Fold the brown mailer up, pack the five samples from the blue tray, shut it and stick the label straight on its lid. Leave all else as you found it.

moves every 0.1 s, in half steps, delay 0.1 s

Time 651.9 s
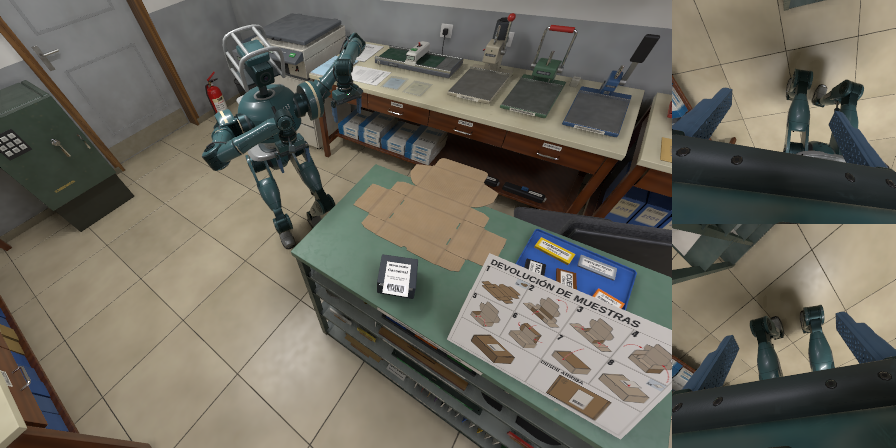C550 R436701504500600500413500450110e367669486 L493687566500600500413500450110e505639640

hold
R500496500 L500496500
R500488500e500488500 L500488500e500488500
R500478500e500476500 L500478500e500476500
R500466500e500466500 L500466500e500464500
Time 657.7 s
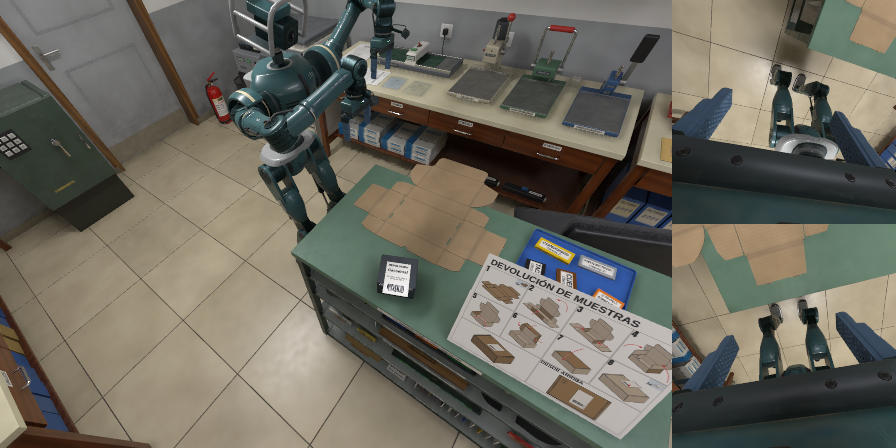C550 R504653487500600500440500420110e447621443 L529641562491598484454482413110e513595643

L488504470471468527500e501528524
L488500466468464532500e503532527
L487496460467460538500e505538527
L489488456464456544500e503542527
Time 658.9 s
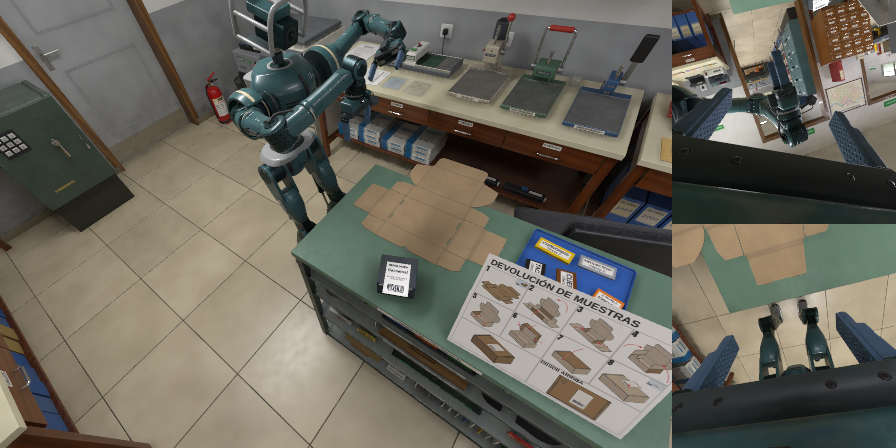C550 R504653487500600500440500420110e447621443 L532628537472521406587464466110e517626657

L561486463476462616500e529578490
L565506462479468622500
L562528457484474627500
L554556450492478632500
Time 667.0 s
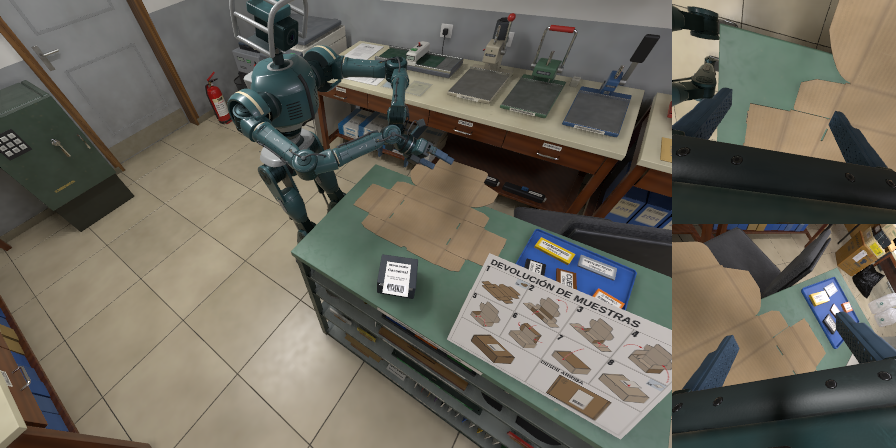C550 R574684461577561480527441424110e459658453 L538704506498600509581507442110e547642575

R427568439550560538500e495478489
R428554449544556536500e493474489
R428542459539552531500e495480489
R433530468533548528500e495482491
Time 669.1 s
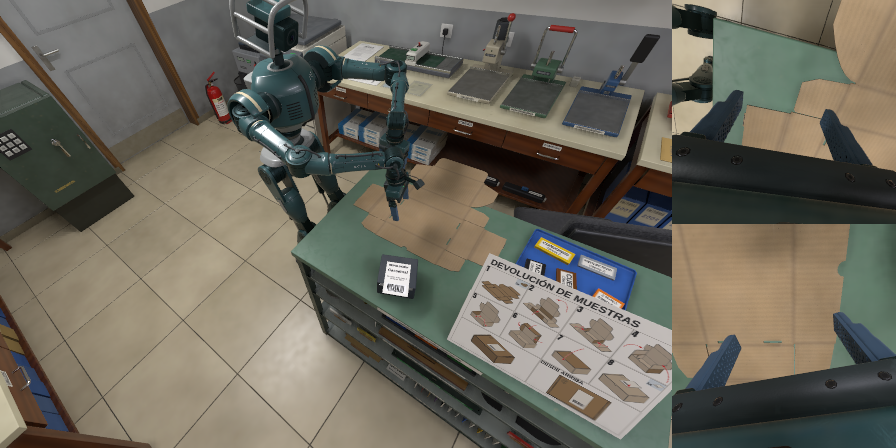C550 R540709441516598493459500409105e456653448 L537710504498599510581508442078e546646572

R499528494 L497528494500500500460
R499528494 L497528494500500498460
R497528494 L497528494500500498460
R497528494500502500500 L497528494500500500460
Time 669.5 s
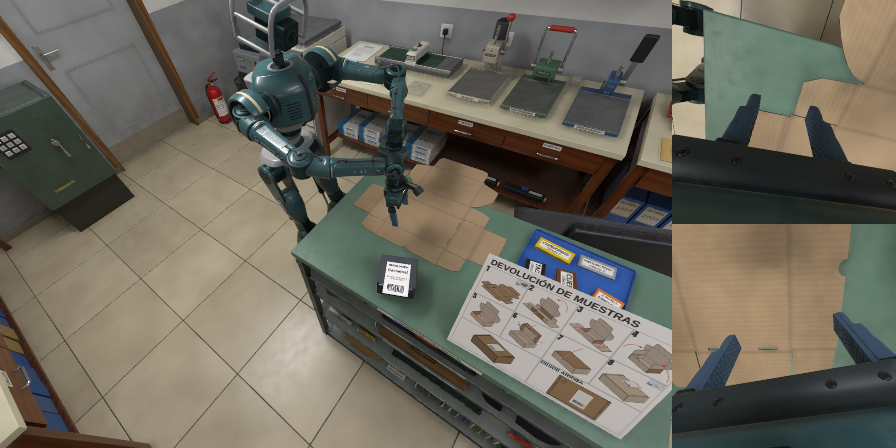C550 R539716440515599493458500409105e456655449 L537717503499599510581507442038e545649570

R499528494 L499528494498500500462
R499528496 L499528494
R498528498 L499530496500500500500
R498530498500502500500 L498530498e495510491
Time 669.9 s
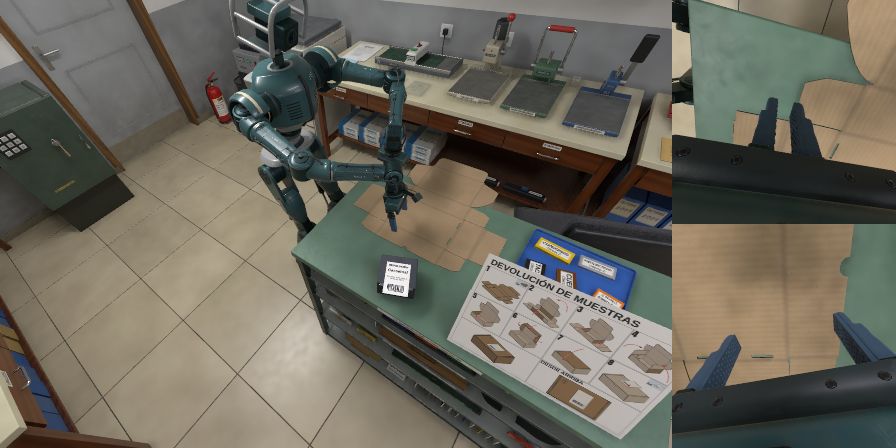C550 R539722439515599492457500410105e456659450 L536723501499600510581507442002e544653569

R500530498 L500530500e497508496
R500528500 L500528500
R500526500 L500524500
R500522500 L500520498
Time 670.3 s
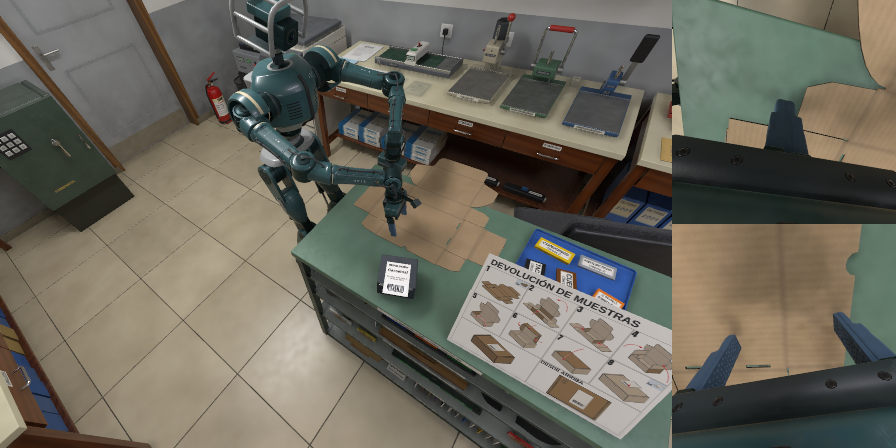C550 R539728438515599492456500410105e457661452 L536729501499599510581507442000e543655568

R500522500 L500520500
R500520500 L500520500
R500516500
R500516500
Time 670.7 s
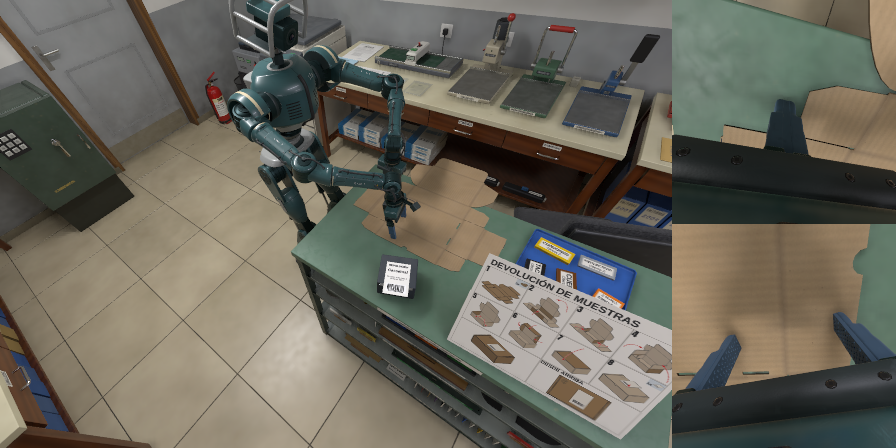C550 R539730438516598493456500410105e457662453 L536732501499600510581507442000e542657568

hold
hold
L507506495
L513502490
L520502486
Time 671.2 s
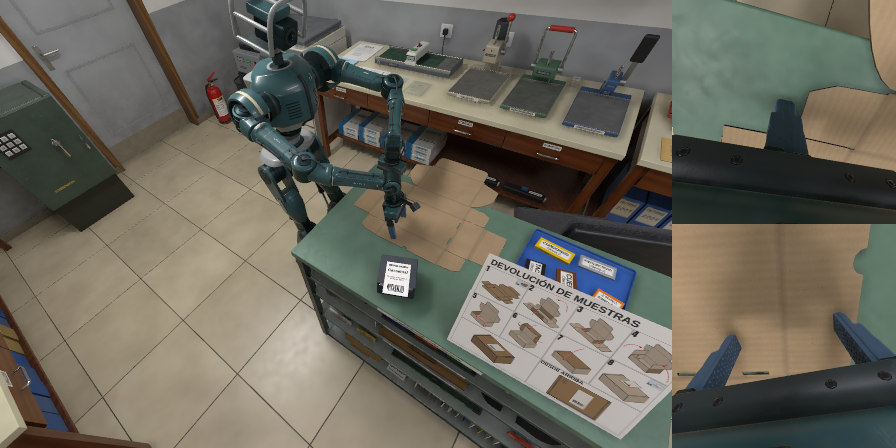C550 R539730438516598493456501410105e457662453 L536732501499599510581507442000e542657567

L518502486
L513496490
L509488493
L509476493
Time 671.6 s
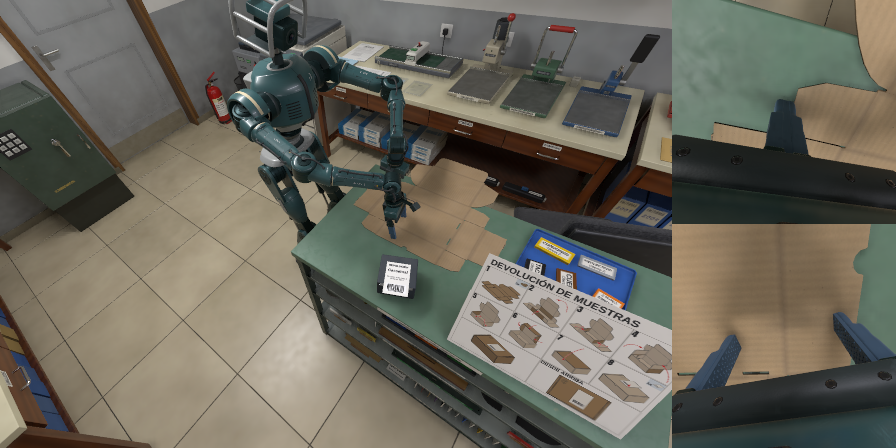C550 R539730438516598493456501410105e457662453 L539731499498599511581508442000e542656566

L511464491
L514456488496500498500
L516456486495500493500
L514470488493500491500e506472503
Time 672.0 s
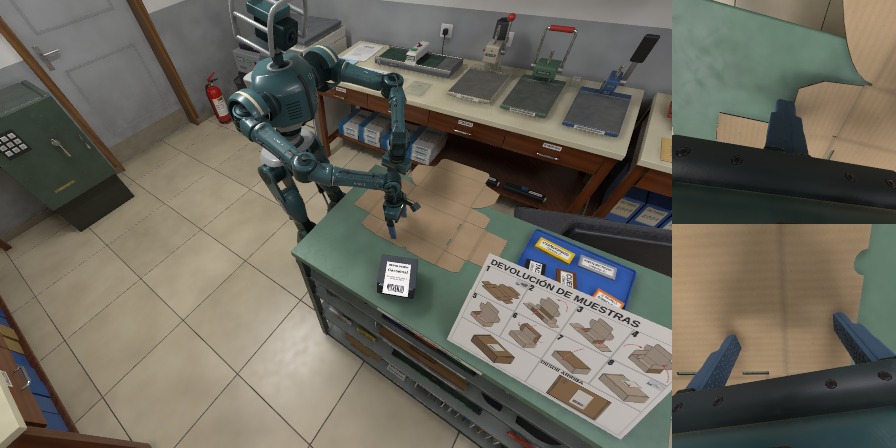C550 R539730438516598493456501410105e457662453 L541723498501600509581505442000e543653566

L505488493493500491500e505482507
L489504505493500493500
L474518517493500493500
L474536519495498493500
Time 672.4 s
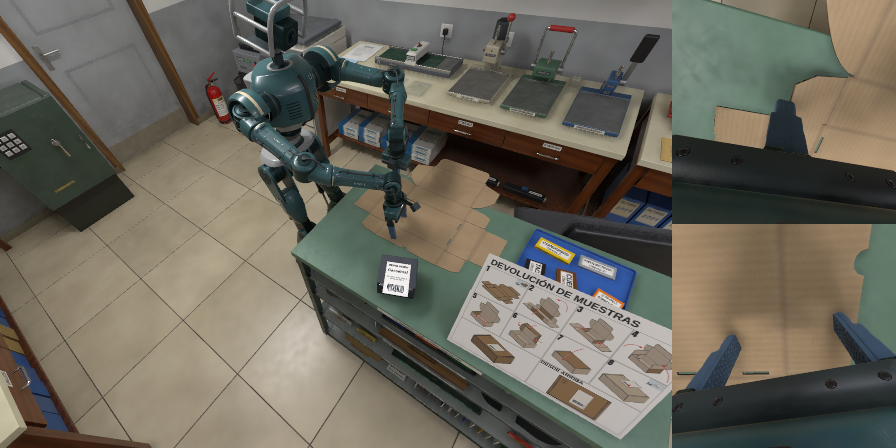C550 R539730438516598493456501410105e457662453 L540722498506600505581498442000e544651569

L482548514495498493500
L493544505
L502532500
L504516497
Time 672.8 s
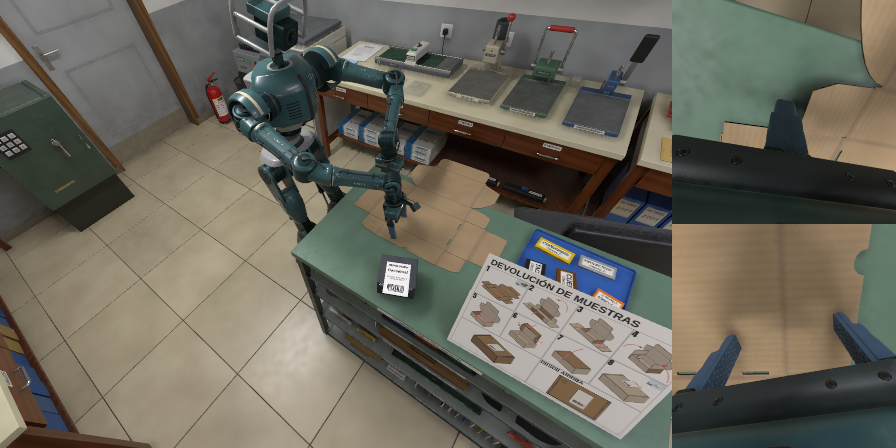C550 R539730438516598493456501410105e457662453 L537731501510600502581493442000e544655571

hold
L500502498
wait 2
L506502497500502500500
L511502493498502498500
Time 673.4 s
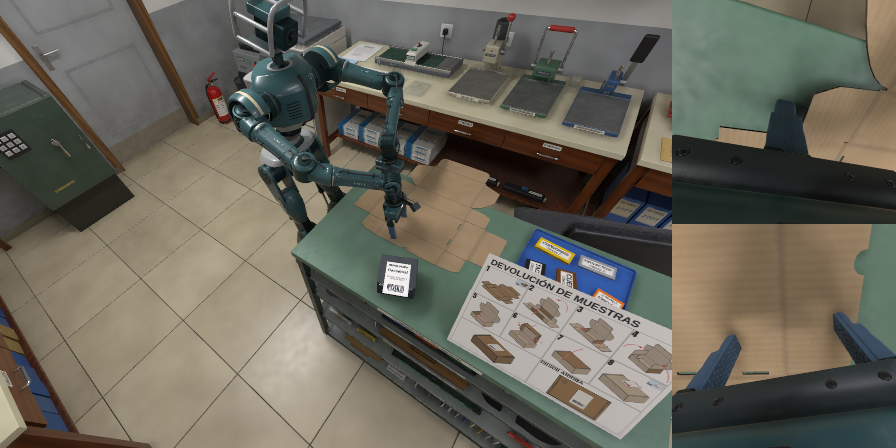C550 R539730438516598493456501410105e457662453 L537732501510600502581493442000e544656570

L515500492498502498500
L515498494498502498500
L511490493
L509478495
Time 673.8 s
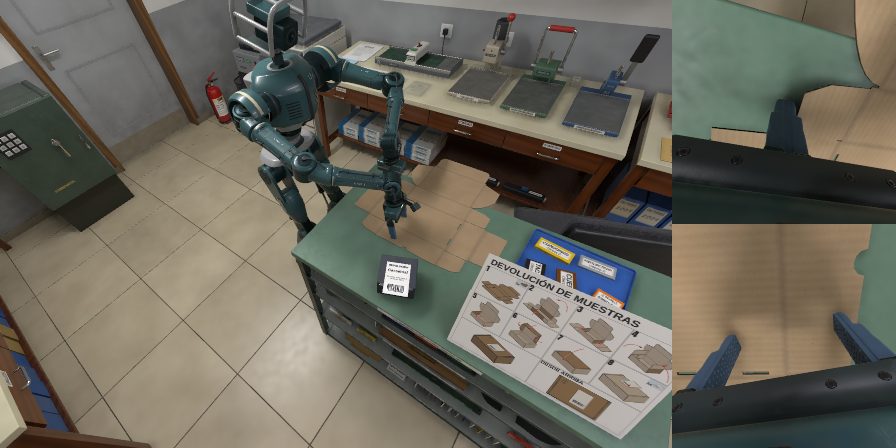C550 R539730438516598493456501410105e457662453 L540731499511599500580491441000e544655570

L511466491
L520456486e503470494
L529452479
L538456472
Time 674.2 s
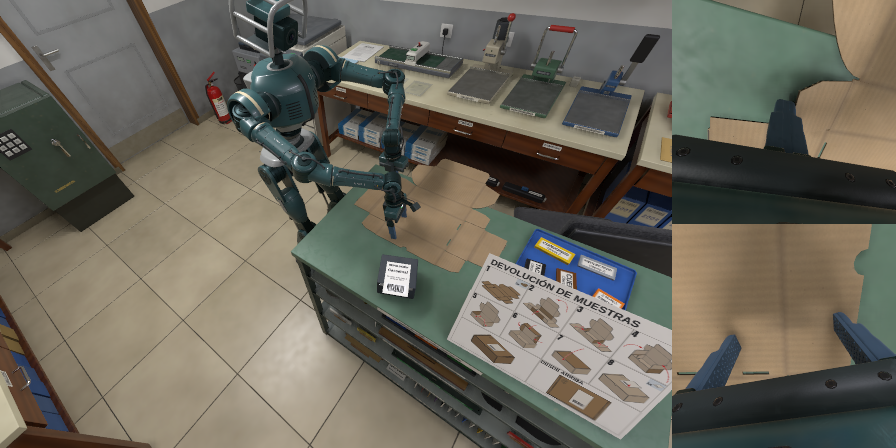C550 R539730438516598493456501410105e457663453 L542723497511599501580491441000e544650569

L551476464
L562498455498500498500
L562512453
L560516455498500498500
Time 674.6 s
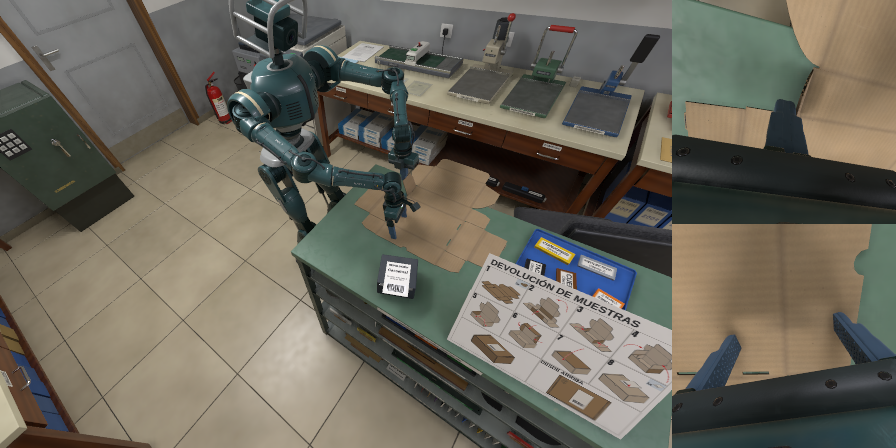C550 R539730438516598493456501410105e457662453 L553719490511599500580491441000e541650561

L553528460
L546542467
L531544478498500498500
L520538486
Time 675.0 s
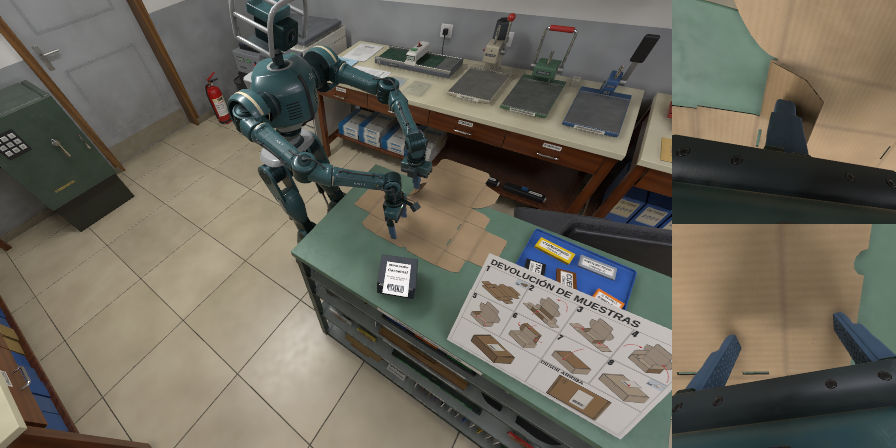C550 R539730438516598493456501410105e457662453 L563725482511599500580491441000e534655551

L509524493
L502506498500500498500
L485472510499500496500e528474532
L467444524497500496500e547456558
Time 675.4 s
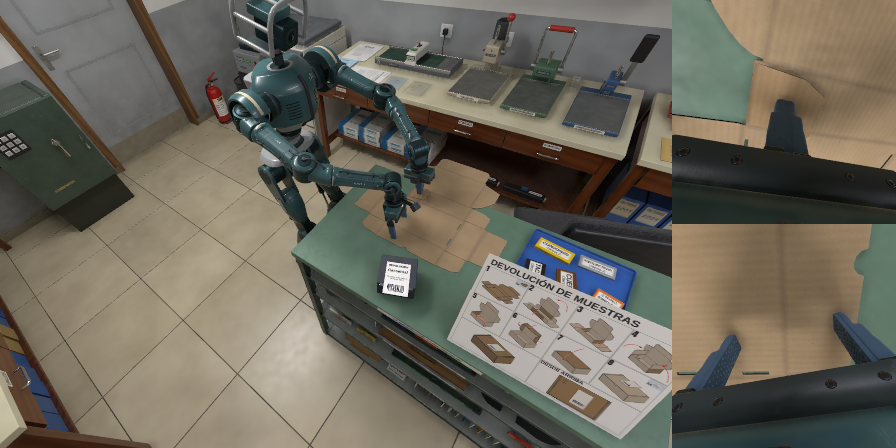C550 R539730438516598493456501410105e457662453 L564728481513599499580489441000e535655552

L449442540e548456570
L436454549500498500536
L450450530504500502500
L480434502505500507500
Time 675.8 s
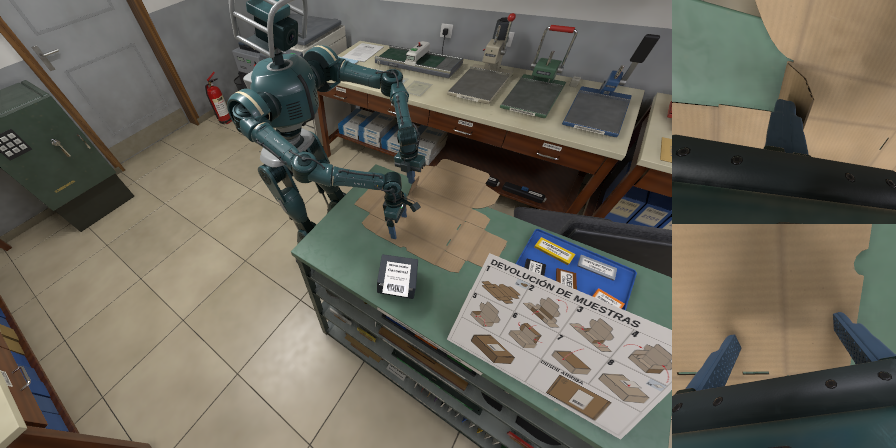C550 R539730438516598493456500410105e457662453 L552715490515599498580486441008e543647564

L508458481507500511500
L527504473509500511500
L526548481509500511500
L513572494507500509500
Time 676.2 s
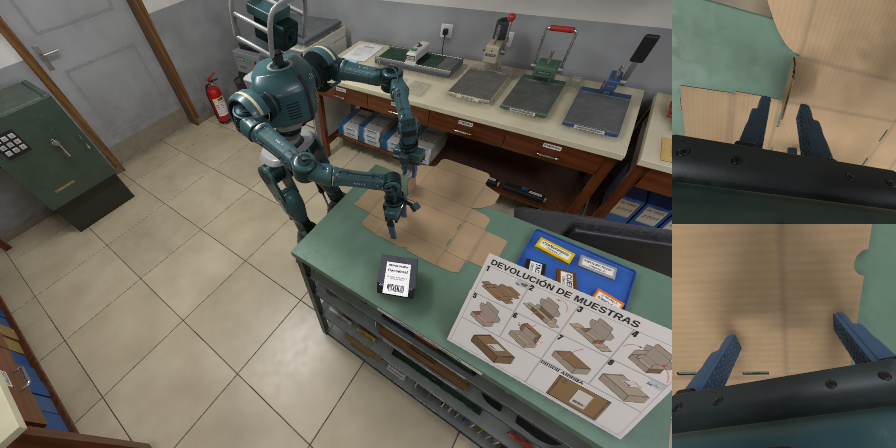C550 R539730438516598493456501410105e457662453 L555711486509600503580494441036e539648557

L506586503505500507500e482538482
L506586503
L504558500
L502524500
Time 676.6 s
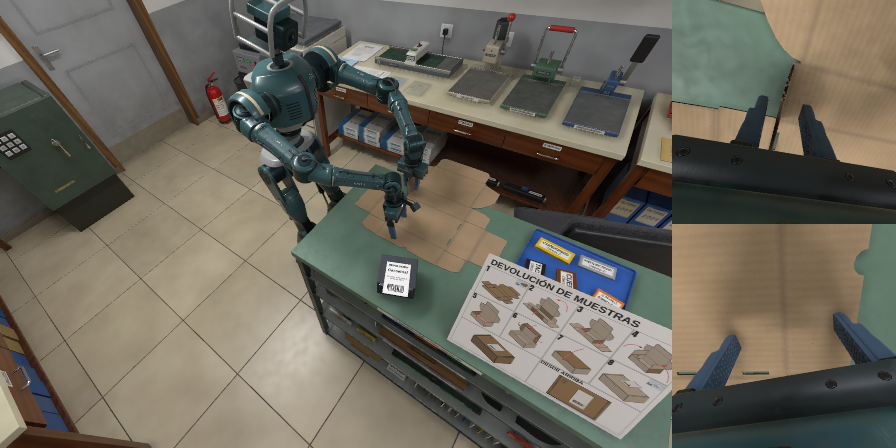C550 R539730438516598493456501410105e457663453 L556729486504600506580500441036e535656553

hold
L502502500500500500464
hold
hold
hold
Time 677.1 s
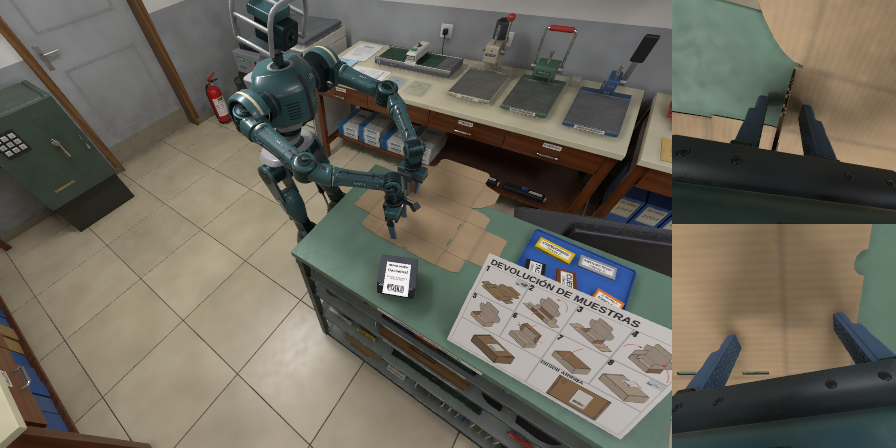C550 R539730438516598493456501410105e457663453 L556729486505600506580500441036e535656553

hold
hold
hold
hold
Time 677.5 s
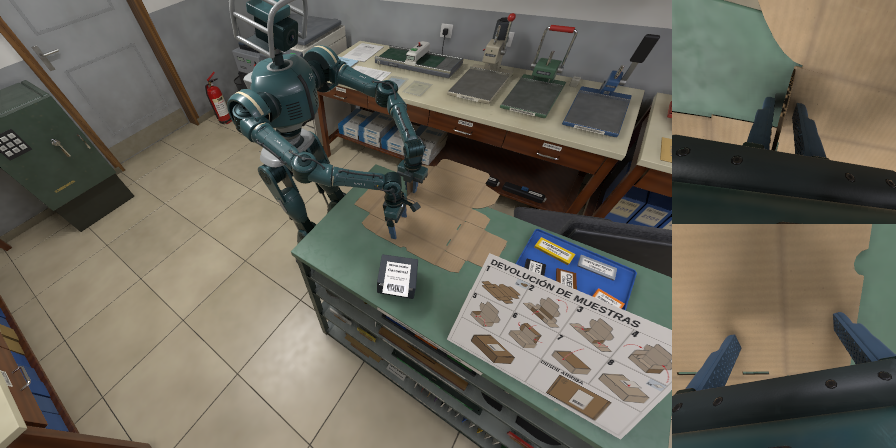C550 R539730438516598493456501410105e457663453 L556729486505600506580500441008e535656553

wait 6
L500502498
hold
hold
R498488502
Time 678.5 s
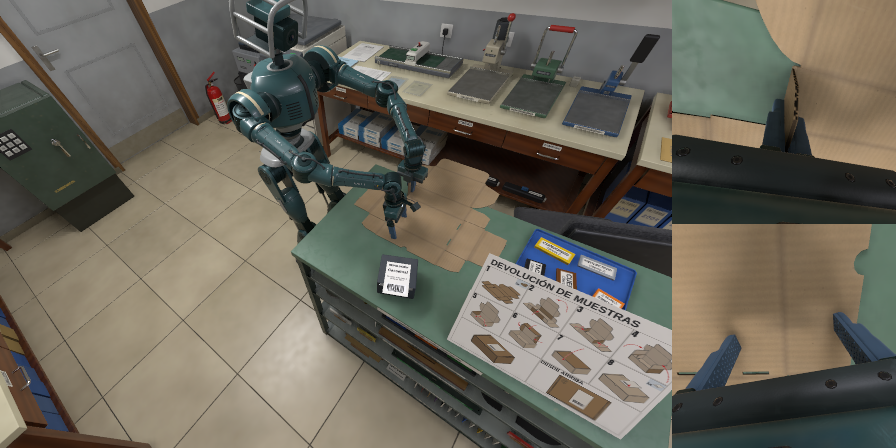C550 R539730438516598493456501410105e457663453 L556729486505600506580500440002e535656553

R498458502e494474485
R500432498e492462481 L503502504500502500500
R500428498500500500500e494462483 L506502513500506500500
R500430500 L513502526500514500500
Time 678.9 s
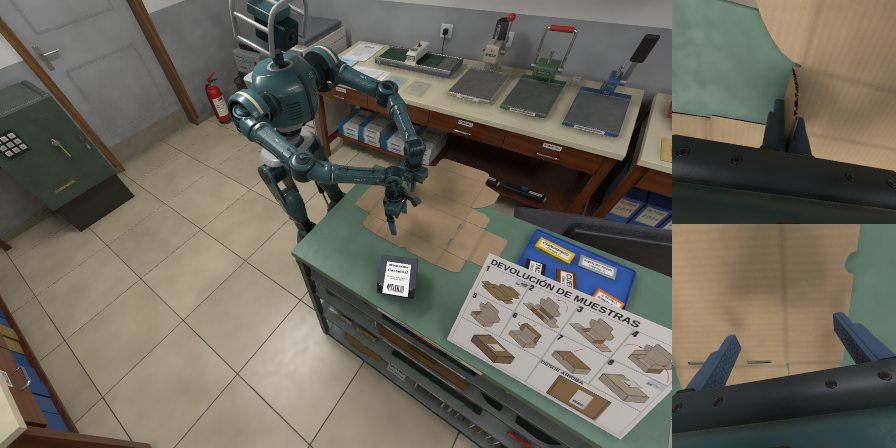C550 R539719438515599493456500410105e456656450 L557729487505600506579500439002e536656554

R496434501500500500489 L518502536500520500500
R475456507500502502500 L523502543500524500500
R452482512500504504479 L525502545500528500500
R440496513501506504500 L525502543502530500500
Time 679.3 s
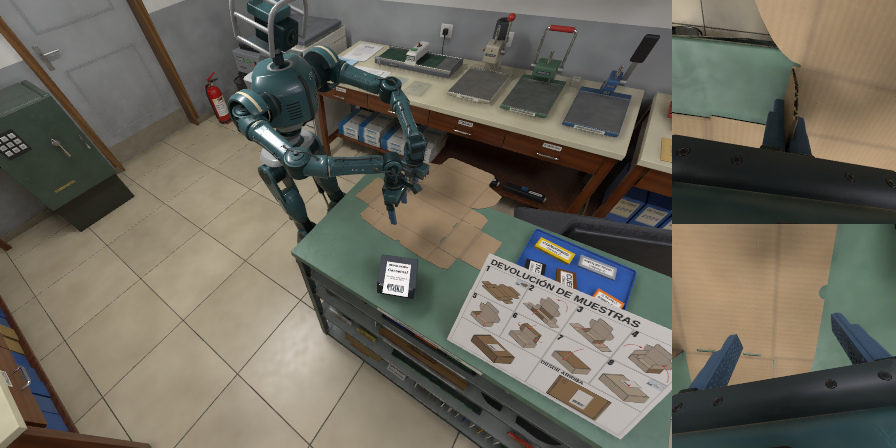C550 R535709439515599492455499411092e450652444 L560729494505600505569500428002e541655564

R440498513501506504486 L525502541502530500500
R440498515500504504500 L525502539500530498500
R440496515500504504488 L524502535500530498500
R438494515501504504500e455494474 L522502531502528498500
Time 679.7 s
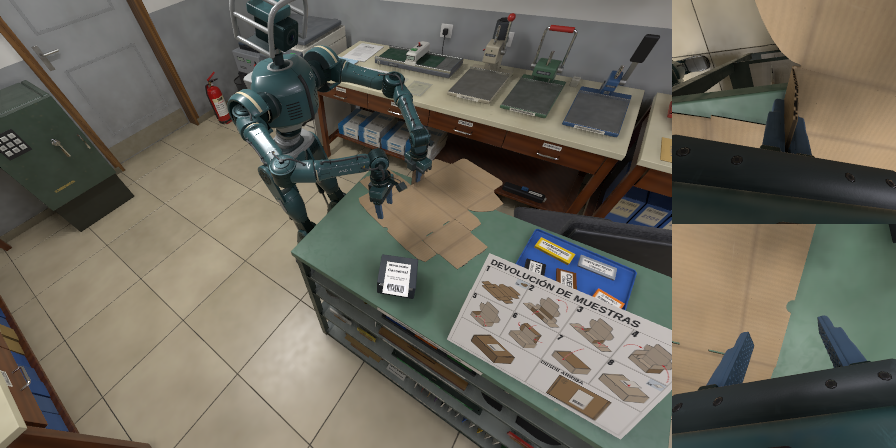C550 R521708443512599491452498412064e440653437 L566729504506600503549499413002e545655572

R440496515501504504488e453492476 L521504525502528498500
R440496513500504504500 L520504519500530498500
R440496513500506504488 L518504516500530498500
R442494515501506504500 L517504510502530498500e501496506
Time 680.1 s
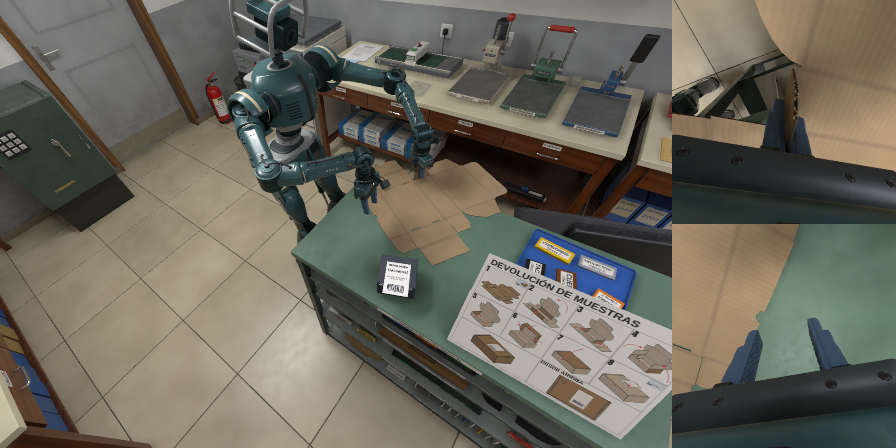C550 R508707445509599491449496414043e429652432 L570729508507600501528499404002e546654577

R440496515501504504488 L515504506502530498500e500496502
R440496515501504504500 L514502500502530498500e498496498
R440496515501506504487 L511502495500528498500e501498492
R440494515500506504500 L508502487500528498500
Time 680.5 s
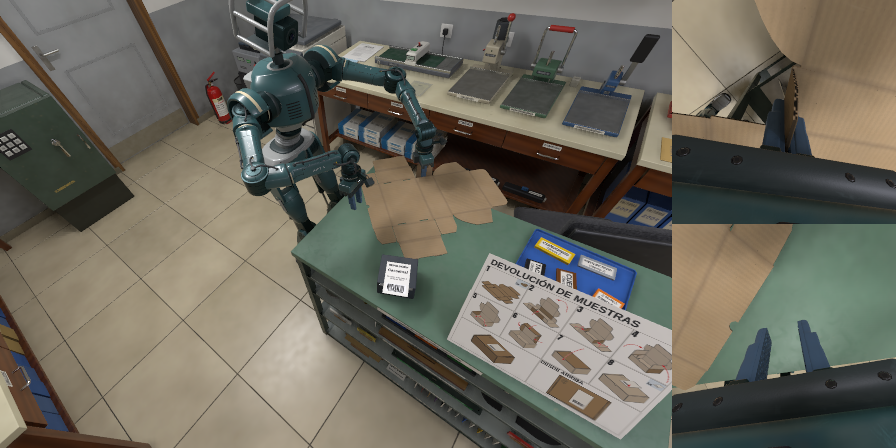C550 R496706448507599491446496416027e420651429 L572729508506600501509500400002e546653576

R440494513500504504488 L506502483500530498500
R442494513501504504500 L505502478500530498500
R440496515501504506488 L501502476500530498500
R440496515500504504500e456486495 L497502473500530498500
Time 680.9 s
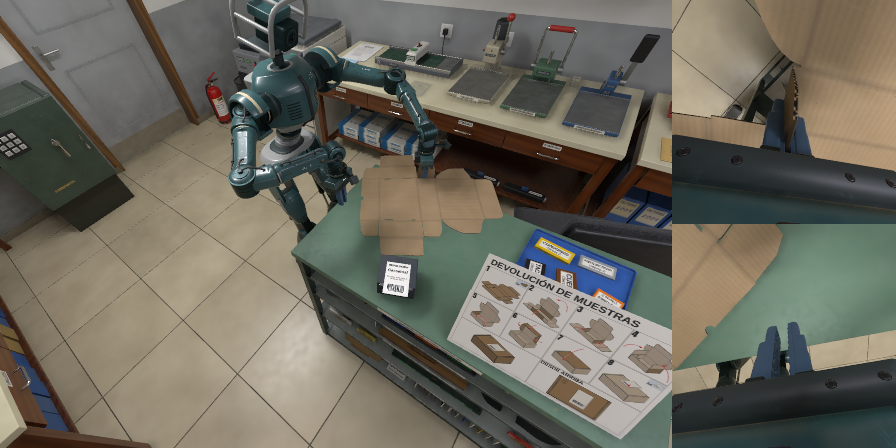C550 R483704451504599491444494418006e410651427 L574729505506600499487500401002e545654572

R444496513500504504500e460490497 L494502469500530498500
R465498508e476496499 L492502467498530498500
L490502465498528498500
R500500500 L490502463500528498500
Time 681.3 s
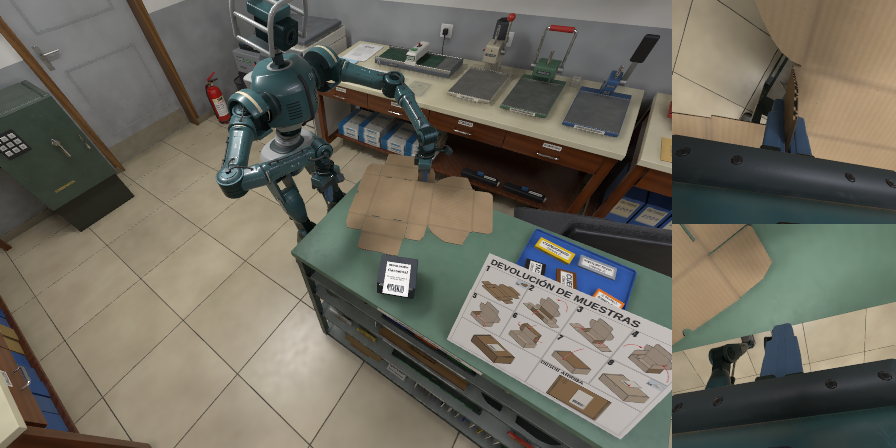C550 R474704453502599490442493419000e404650427 L572729499506600498465500406002e542655567

L487502462500528498500
L484502464498526498500
L486502468498524500500
L491502477500516500500
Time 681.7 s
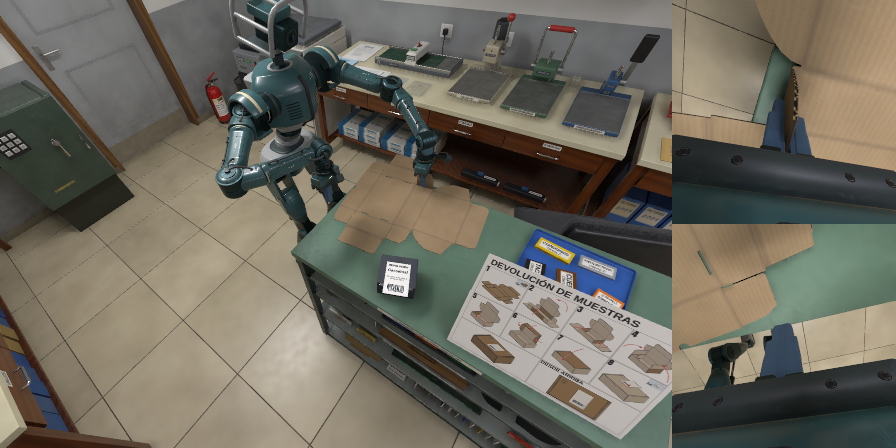C550 R474703453501600490442493419000e405650427 L569729490506600496445500416002e539656560

L494502487500510498500
L497502494
hold
hold
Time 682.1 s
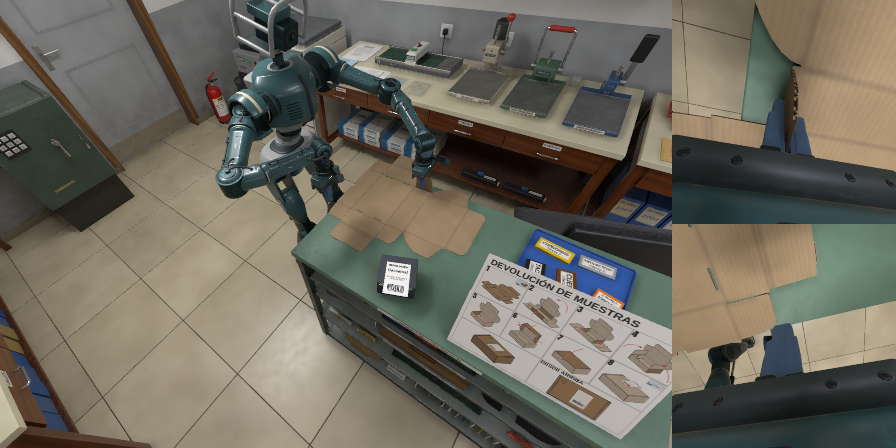C550 R474703453501600490442493419000e405650427 L568729489506600496442501419002e538656558

L500502498498500500522
hold
L500502500
hold
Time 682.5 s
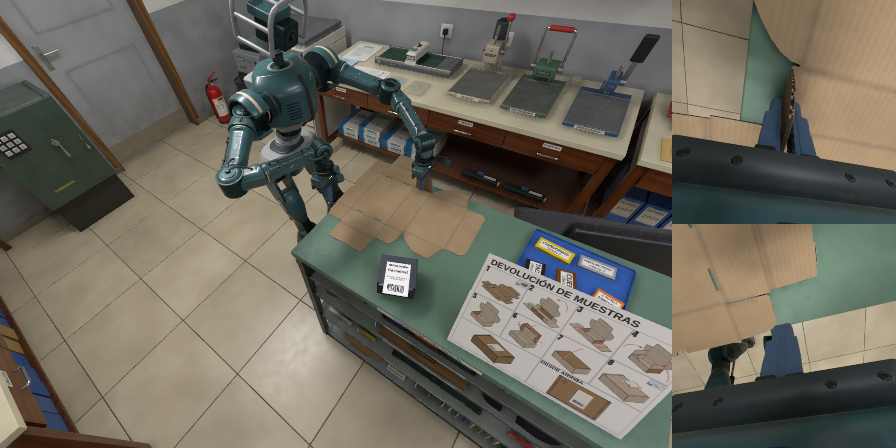C550 R474703453501600490442493419000e405650427 L568730488506600496441500419022e538656558

hold
hold
L500492500
L498454502
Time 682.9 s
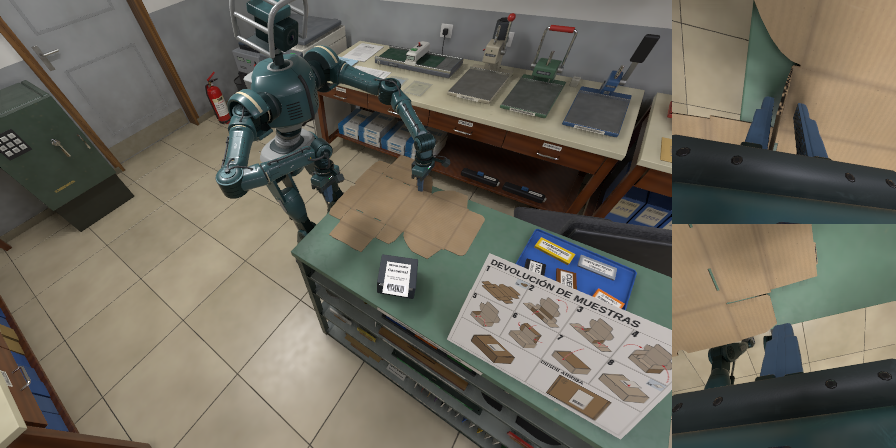C550 R474703453501600490442493419000e405650427 L568729488506600496441500419024e539656559

L496412503e518448518
L493390505
R500504500 L489400511502500502476
R500518498 L473450539502500500500
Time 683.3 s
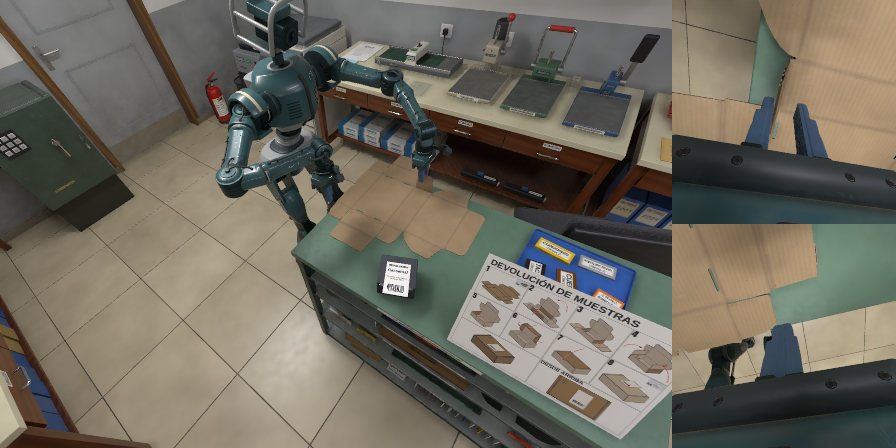C550 R474703453501600490442493419000e405649427 L567711489506600495442500419024e542645563

R500530498 L457502571
R500536498 L449528590504500500500e529498592
R500538498 L447532590504498500500e520500583
R499538496 L447532588504498499500e514502580
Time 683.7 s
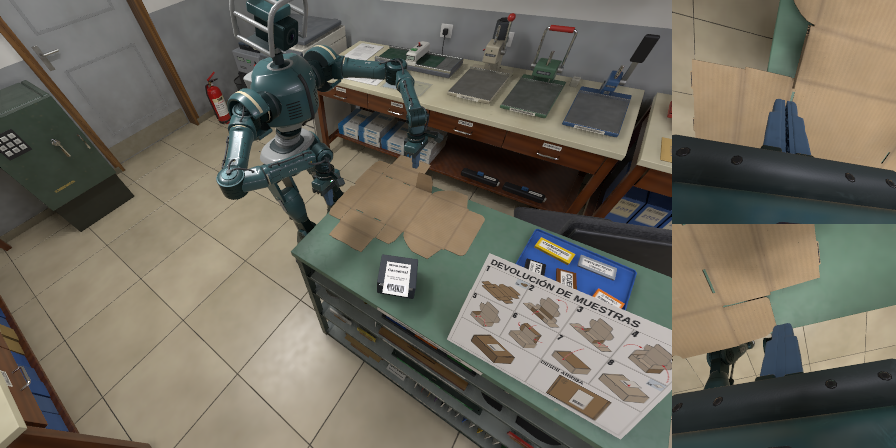C550 R474711453501600490442493419000e404652427 L557711506508600497442502419000e548644582

R500536496 L447534590e509508576
R500540498 L447534590504500500500e505508575
R502536498 L447530588504500500500
R500538498 L447532588
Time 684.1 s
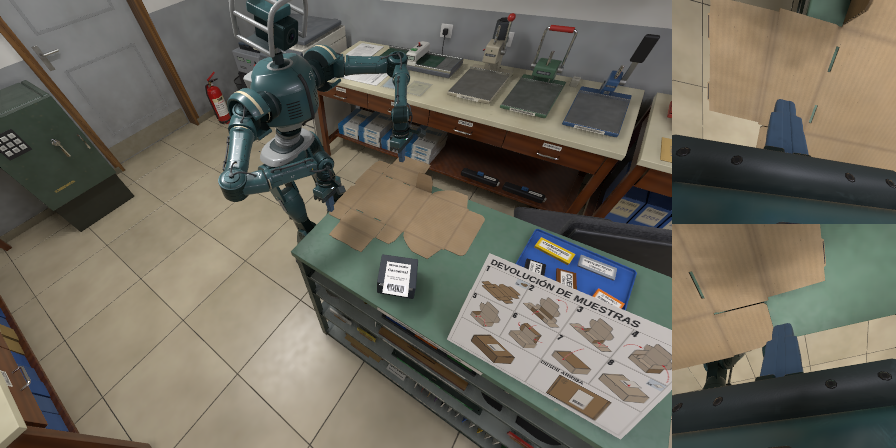C550 R474718452501600490442493419000e404655428 L547717523509600499442504418000e549645598

R500536498 L449534586504500499500
R498538500 L459552572
R500538500 L470566551504498500500
R500532498 L483556526
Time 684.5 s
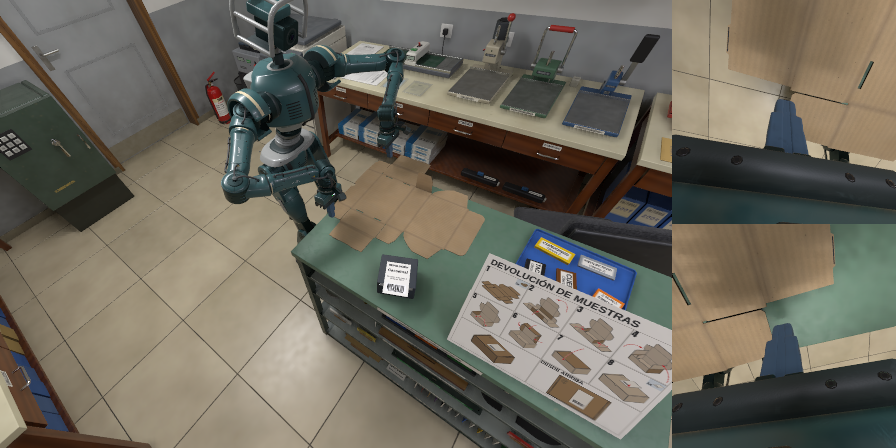C550 R474726452501600490442493419000e405659428 L537726539510600501442506418000e548650609

R500524500500498500500 L495532507
R500518500 L500520500e501502492
R500518500 L500518500
R500512500 L502512500
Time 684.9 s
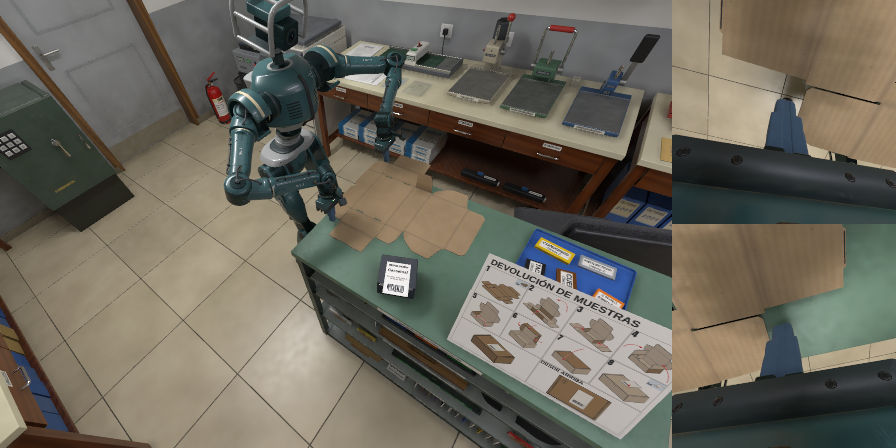C550 R474731452501600490443493418000e405660429 L536733541509600502443507418000e548651608

hold
hold
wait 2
L500498498
hold
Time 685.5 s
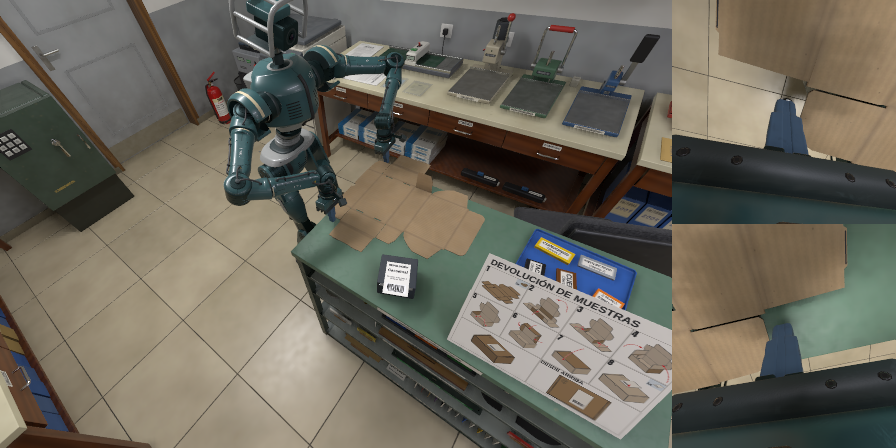C550 R474731452501600490443493418000e405660429 L536734541509600502443507418000e548652608

L500498498
hold
hold
hold
R503508504500502500500 L501498492
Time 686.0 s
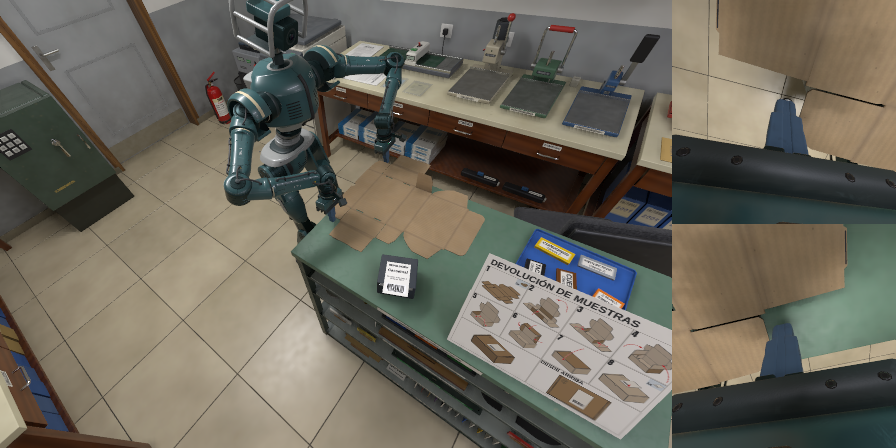C550 R474731452501600490443493418000e405660429 L536734541509600502443507418000e548652608

R507504511 L500494484500502498500
R512504516 L496494481
R514502518 L494496487
R510498515 L495490493
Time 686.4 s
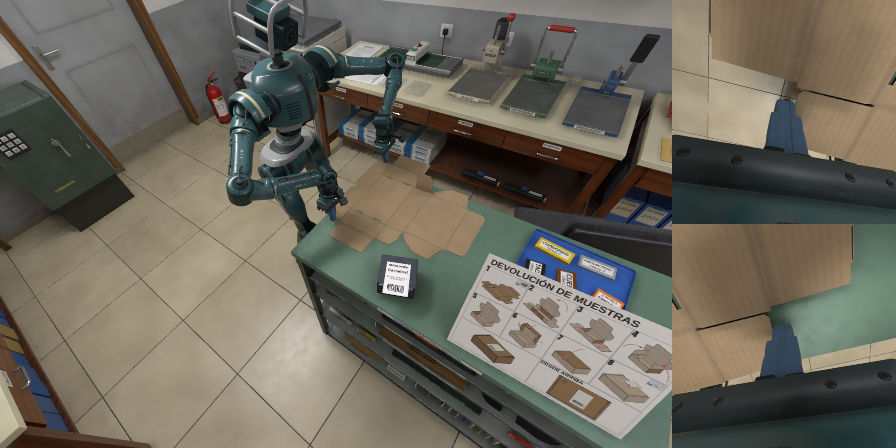C550 R475731453500599489442491419000e407661429 L535733539511599502443508419000e548652605

R508490513 L495480493
R509476511 L493470491
R510464515 L490464487
R514456520507500495500 L486458482493500505500
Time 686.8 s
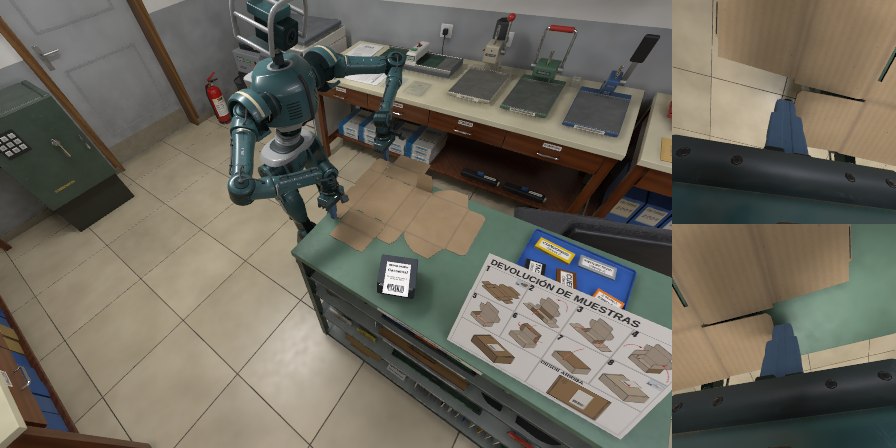C550 R476726455500599489442491419000e408660429 L535726538511599502443508419000e548649605

R515456522509500493500 L484458480491500507500
R512470518511498491500 L488472484491500507500
R507488509511498493500 L495490493491500507500
R495506495511500493500 L505506509491500507500
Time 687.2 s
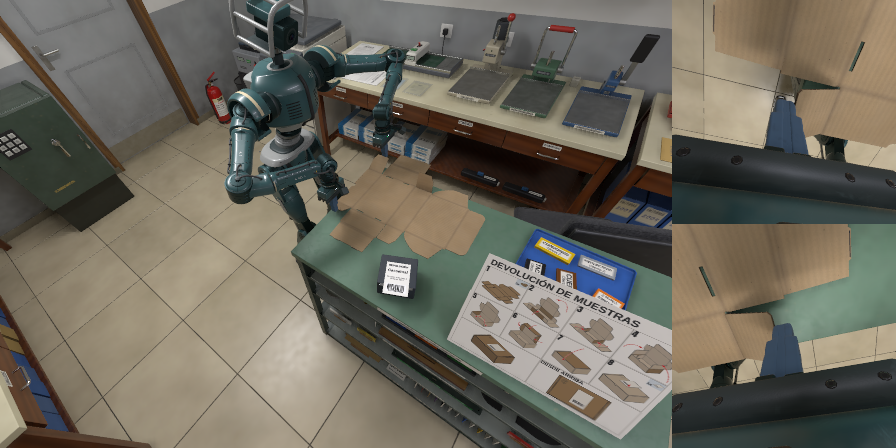C550 R477720456504600495442498419000e407658428 L533721535507600497442502418000e548647607

R486518482509500493500 L515520522491500507500
R483534478509500493500 L517536524491500507500
R488544480507500495500e472504501 L514546518491500505500e490514529
R495542491504500497500 L507546507e497512508
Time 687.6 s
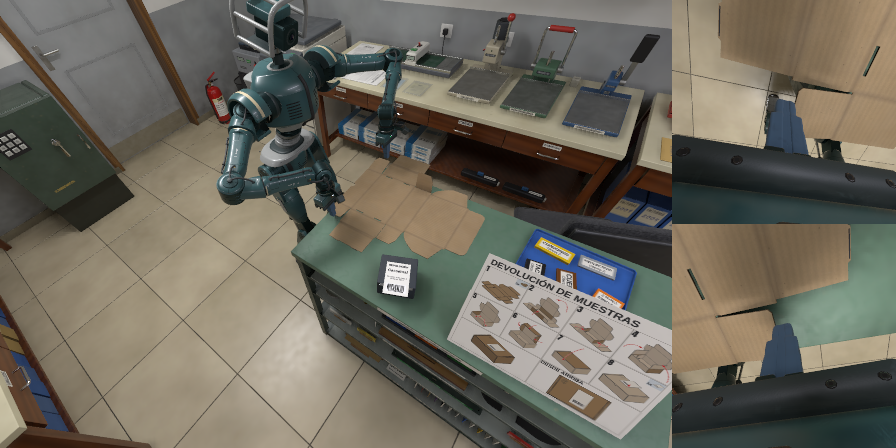C550 R475727453509600501442506419000e399659428 L536728540502600491442494419000e546650615

R500530500 L500538500
R500516502 L498522498
R500506502
R500502500
